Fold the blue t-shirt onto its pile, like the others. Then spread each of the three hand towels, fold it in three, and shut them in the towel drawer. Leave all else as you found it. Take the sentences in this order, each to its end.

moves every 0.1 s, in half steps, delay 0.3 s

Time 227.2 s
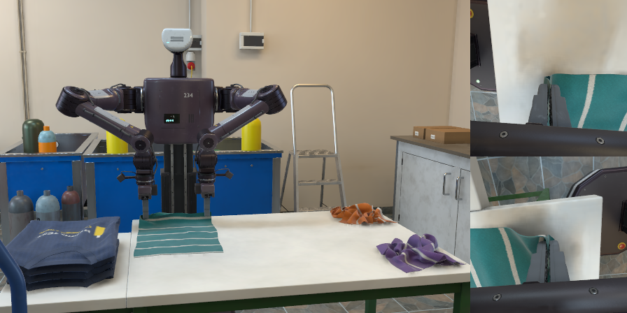C509 R416633699500600502485498599003e353524697 L472632708500600503515503401003e533522717

R505474476508500502500 L505474474510500500500
R505476474508500502500 L505476474510500500500
R503480474510500502500 L505478474508500502500
R505484474510500502500 L505482472508500502500
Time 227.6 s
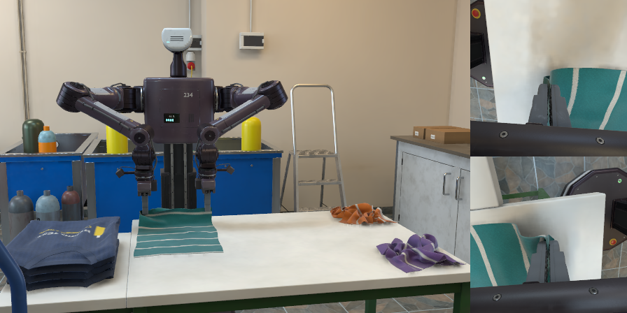C509 R417627694499600509485491599003e354520697 L473626703499600509514510402003e533519718

R505486472510500502500 L505486470510500500500
R505494470512500502500 L505494468512500500500
R505502470514500503500 L503502468514500503500
R505510472514500503500 L505510472514500503500
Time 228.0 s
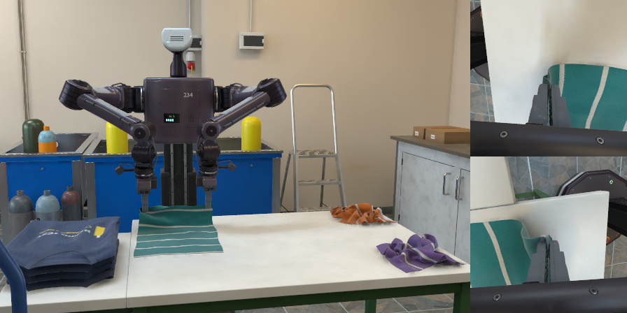C509 R417623687497599517486483597003e358519696 L474623696498599516514517402003e532517717

R505514472512500502500 L505516472514500503500
R503518474512500502500 L505518474514500503500
R503518476512500500500 L505520476512500502500
R505518476512500500500 L505520474510500500500
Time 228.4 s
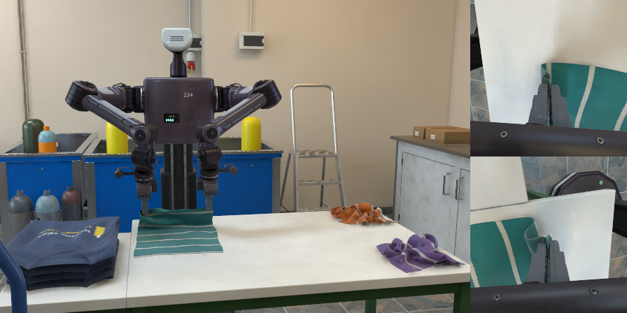C509 R419625681496596527486473595003e365521693 L475624689496596527514527405003e526520714

R505520476510500502500 L505520476510500500500
R505522478508500502500e556516492 L505522476510500502500
R503522478508500502500 L505524476510500502500
R503522478508500502500 L505526478508500500500
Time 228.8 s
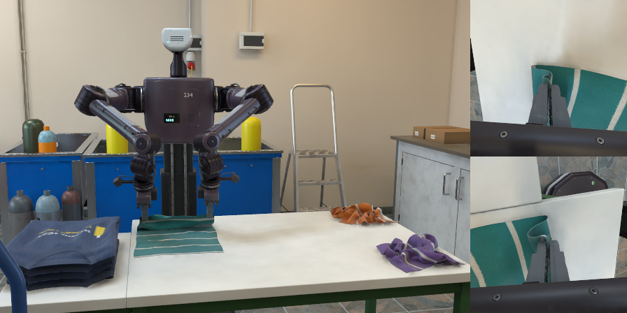C509 R419629674495593536486464592003e374525691 L476629683495593536514536408003e517524710

R503524482508500500500 L505524482506500500500
R502518488504500500500 L503518486504500500500
R502510494502500500500 L500510492502500500500
L500504500
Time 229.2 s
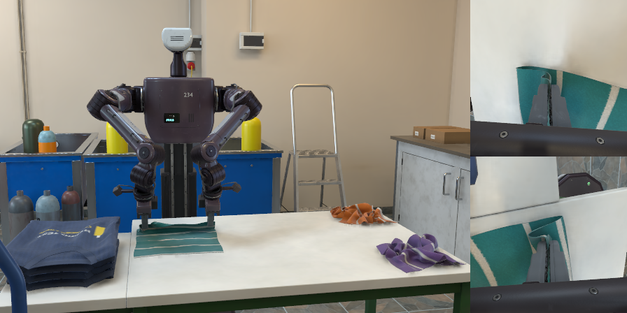C509 R420635669494590542487457589003e385530690 L477635677494590542513543411003e506530708

L502500504
hold
hold
hold
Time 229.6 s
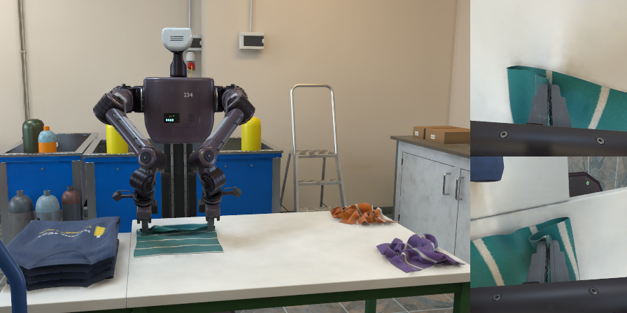C509 R420636668494590543486456589003e388531691 L477636676494590543513544411003e503533708

hold
R498500504 L500498506
R496500506
L502498506
hold
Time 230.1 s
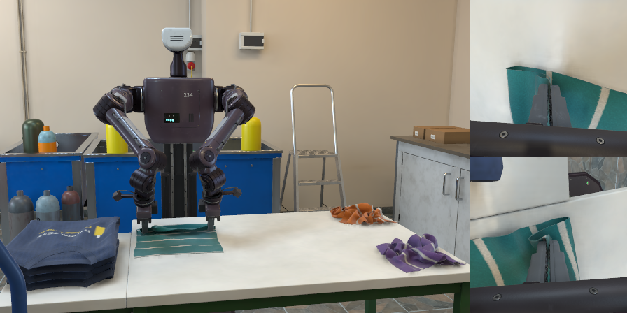C509 R420636668494590543487457589003e388531691 L477636676494590543513544411003e503532708

hold
hold
R498490508 L500492510498500500500
R497482514496500500500 L499482514496500500500
R495472520492500500500 L499474520494500498500
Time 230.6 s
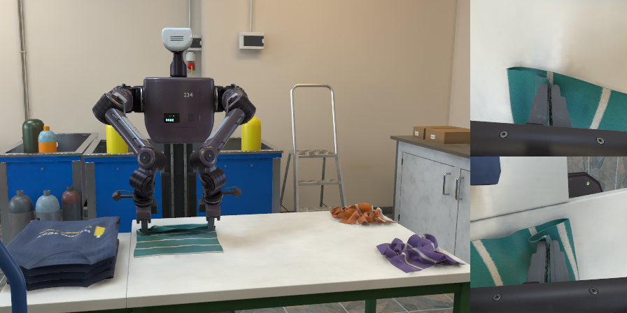C509 R420637668494590543487457589003e388531691 L477636676494590543513544411003e503532708

R495468524490500500500 L497470524490500498500
R495468528488500500500 L497470526488500498500e546470508
R495470530488500498500 L497472528488500500500e544470512
R493474532488500498500 L497476532488500500500
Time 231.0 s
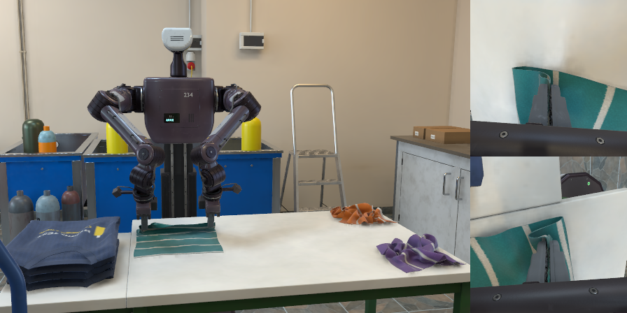C509 R419632671494592539486460591003e379526691 L477633679495592539514540409003e513527709

R493482536488500498500 L497480534488500498500
R495490538486500497500 L495488536488500498500
R495496540486500497500 L495496540486500497500
R495500540488500500500 L495500540486500497500
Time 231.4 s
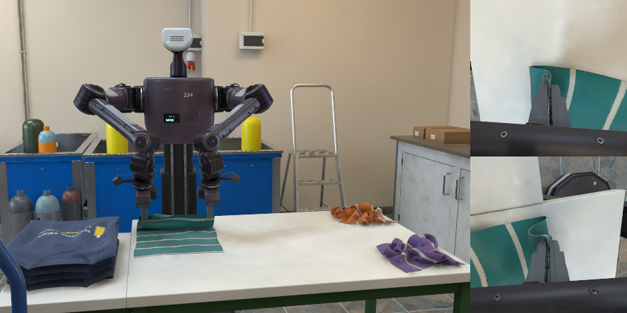C509 R418627677495595530486469594003e367522693 L476627685495595530514531406003e523521712

R495502540488500500500 L495500538488500500500
R495502540488500498500 L495500538488500500500
R493504540488500498500e478498509 L495500538488500498500
R493508540486500497500 L495502538486500497500
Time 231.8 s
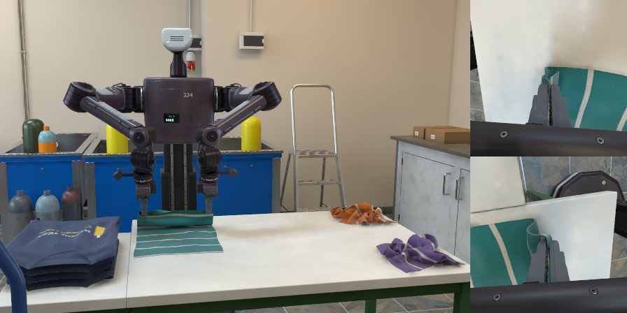C509 R417626686497598521486479597003e359521695 L474626693497598520514521403003e530520716

R495512538486500497500 L497506538486500497500e512498506
R495520534488500500500 L497516534488500498500e500502500
R495526528490500500500 L497524528490500498500
R497522518492500498500 L499522520494500500500
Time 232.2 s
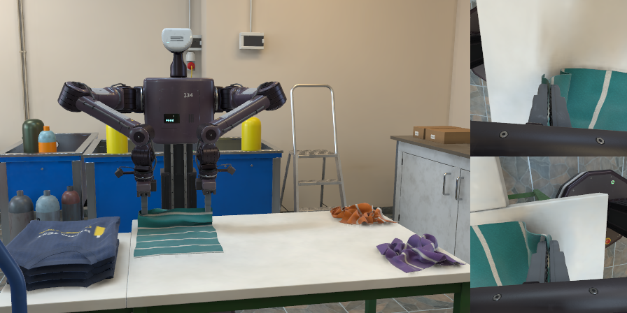C509 R416628694499599511485489598003e353522697 L473627701498599510515511402003e534520718

R498516512 L500514512496500500500
L500506506
hold
hold
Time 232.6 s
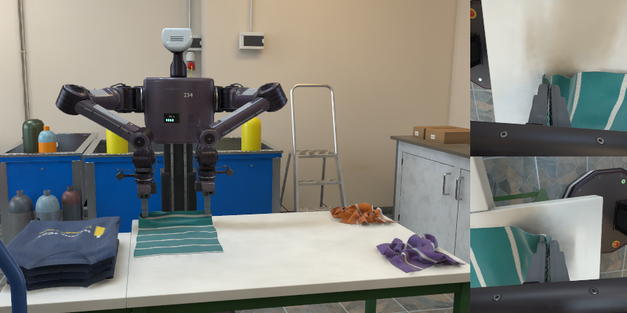C509 R415633699500600504486496599003e352524698 L473631706499600504515504401003e534522717

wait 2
L502498500
R502498500
L500500500
hold
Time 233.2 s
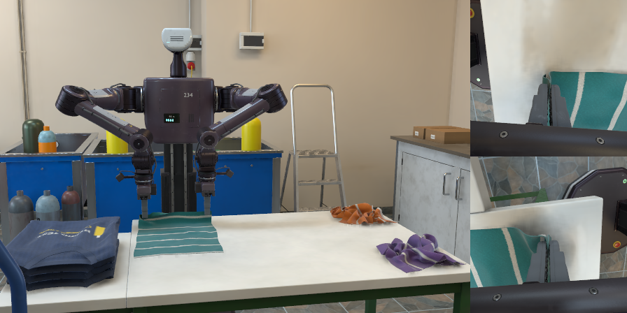C509 R415633699500600504485496599003e352524698 L473632706499600504515504401003e534522717

hold
hold
R500494498 L502490498502500500500
R502488492502500502500 L502482492
R503482486506500502500 L503476484504500500500
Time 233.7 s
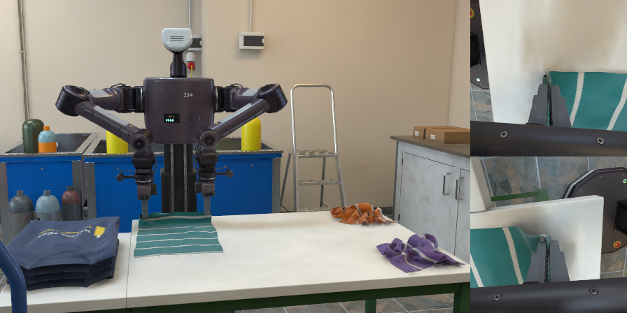C509 R415633699500600504485496599003e353524698 L473632706499600504515504401003e533522717

R503478482508500502500 L505472480508500502500
R505478478508500502500 L505470476510500502500
R505480478510500502500 L505474474510500500500
R505484478510500502500 L505480472510500500500
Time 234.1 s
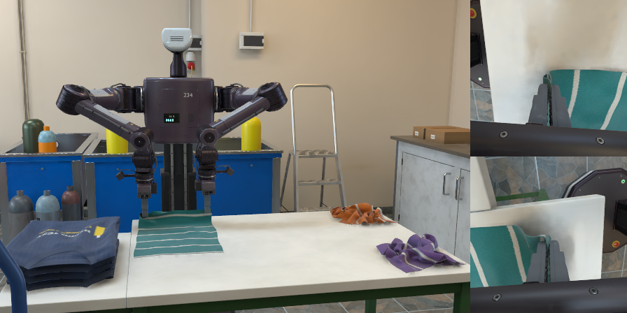C509 R416630696499600507485493599003e354523697 L473628703499600507515507401003e534520718

R505488476510500500500 L505486468510500502500
R505494476514500501500 L505492468512500502500
R505500476516500503500 L505500468514500503500
R503506480514500505500 L505508468516500503500
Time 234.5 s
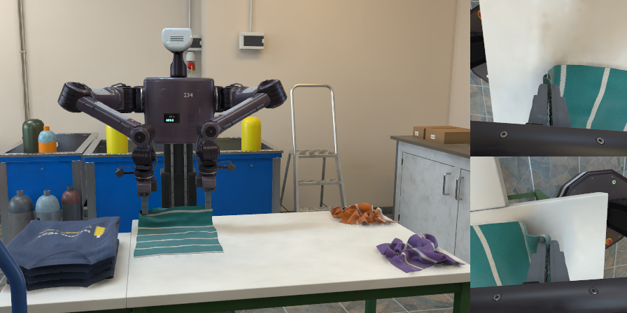C509 R417627691498599514486486598003e356521696 L474623696498599514515515402003e532518717

R503510482514500503500 L505514470514500503500
R503512482514500503500 L507518472514500501500
R503512484514500503500 L507518474514500501500
R503512484512500502500 L505518474512500502500
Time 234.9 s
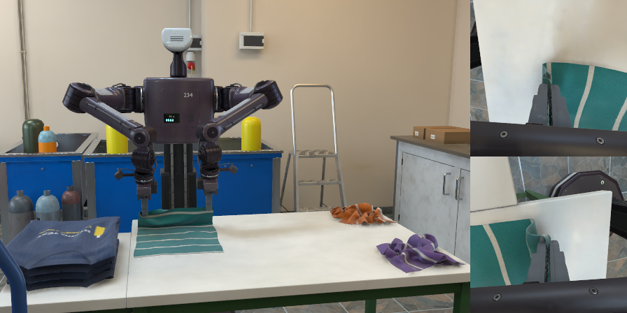C509 R417627686496597525486474596003e362523694 L475624689496597525514526404003e526520714

R503514484510500502500 L505520474510500502500
R503516486510500502500 L505522474510500500500
R503516486508500502500 L505524476508500500500
R503516486508500500500 L505526476508500500500
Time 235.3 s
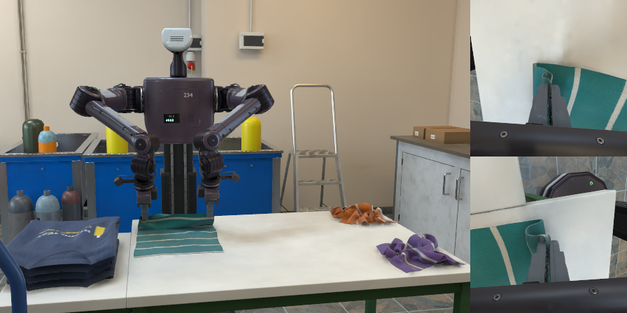C509 R418630681495593535486465593003e370526692 L476628682494593535514536408003e517525710

R504514488508500500500 L505526480506500500500
R504512492 L503518486504502500500
R502506496502500502500 L502510492
R500502500 L502504500500500500500
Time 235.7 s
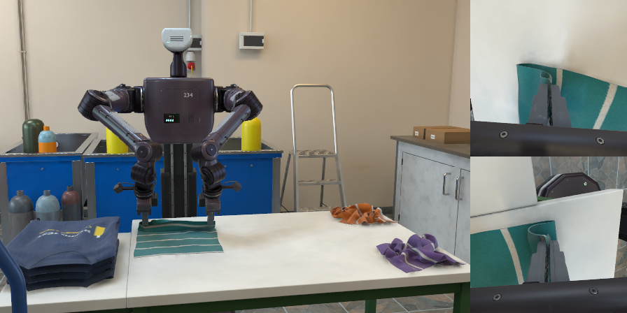C509 R419634678494591542487458590003e377529691 L477634676494591542514542410003e505532708

R500500502500500500500 L502500504
hold
hold
R500498504
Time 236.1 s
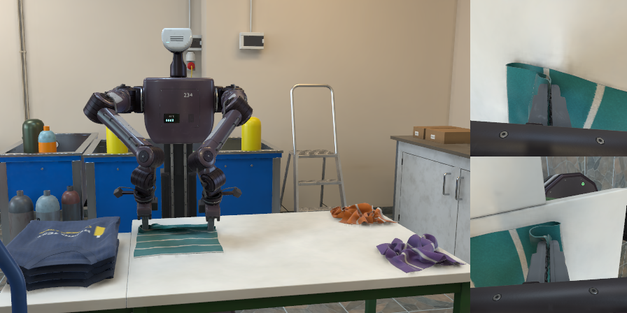C509 R419636676493590543487456589003e380530691 L477636674494590543513544411003e501534708

hold
L502498506
L502498508
hold
hold
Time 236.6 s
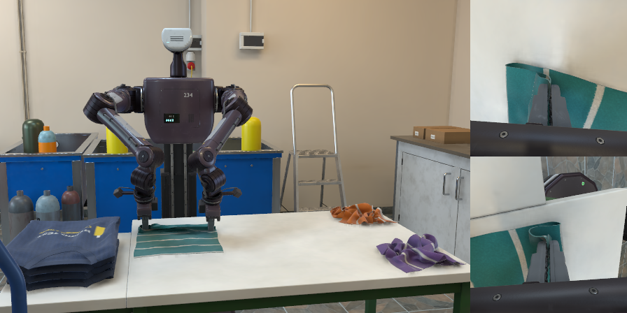C509 R419636676494590543487456589003e379530691 L477636674494590543513544411003e501534708

R500498502
hold
R500500502496500500504e506492498 L502500506498500500505
R500500502490500500500e492492500 L502502504492500500500
R500500498484500497507e478492501 L502502502484500497509
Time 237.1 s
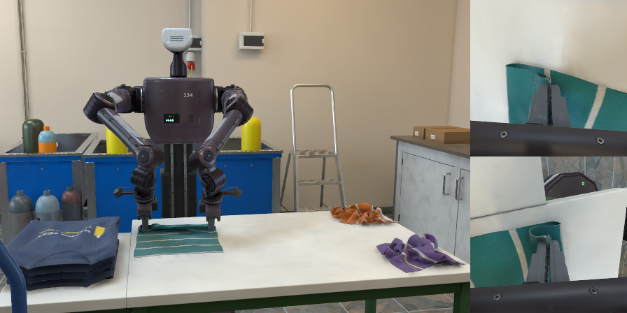C509 R419636676494590543487456589003e380530691 L477636674494590543513543411003e501534708

R500504496478500495500 L504502500478500495500
R502506492474500495511 L502502498472500497505
R505504486472500497500 L500504494470500497500
R505504478472500497500 L502504488472500497500
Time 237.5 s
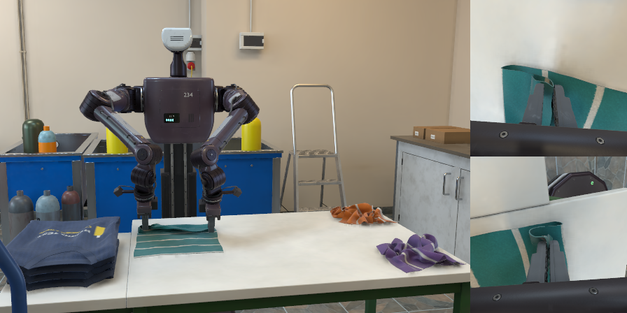C509 R419637675495594533486467593010e374528691 L478637674496594533514534407012e510531709

R505504470472500495500 L503502484474500497500e522488505
R505504468478500495500 L503502482478500497500
R503502470486500497500 L503500484484500497500
R505502472490500500500 L503498484490500498500
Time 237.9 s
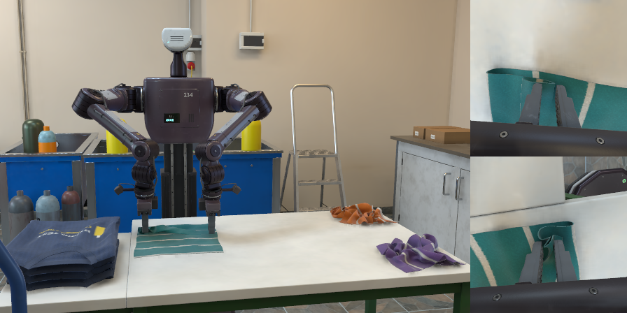C509 R420638670498599512486488598014e368526692 L478638671498599513514513402017e519528711

R507502472492500500500 L503498486494500500500
R505500472494500498500 L504500486494500500500
R503498472494500498500 L505500486494500500500
R503498478494500500500 L502498488496500500500
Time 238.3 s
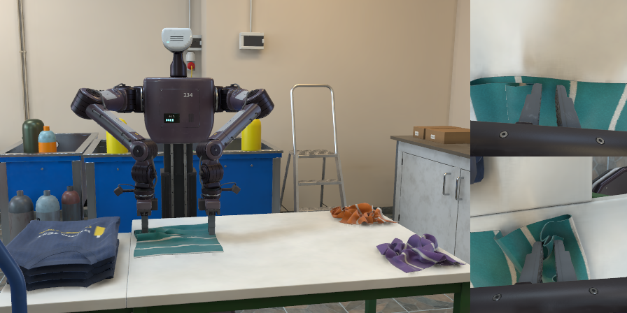C509 R421639663499600504486496599014e369527692 L478638667499600504514504401017e520527711

R503500486 L500498492496500498500
R502498492498500500500 L500498496
hold
R500498502
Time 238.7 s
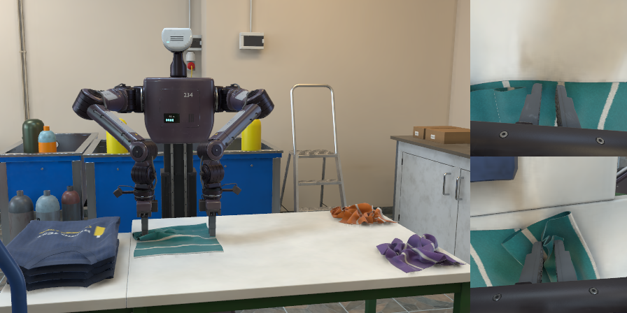C509 R422639658500600501486499599014e370527692 L479639664500600500514500401017e520527711

hold
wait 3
L500500500
hold
hold
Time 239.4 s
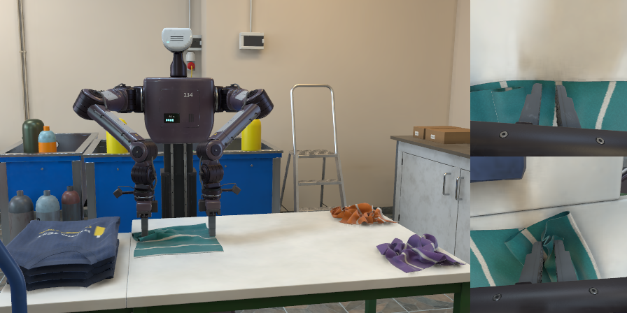C509 R422639658500600500486500599014e370527692 L479639664500600500514500401017e520527711

L500498502
hold
L500498502500500500504
R500498508 L502494500
R499500516 L502488496500500500508
R497500524 L502484494
R497500530 L500484492500500500504
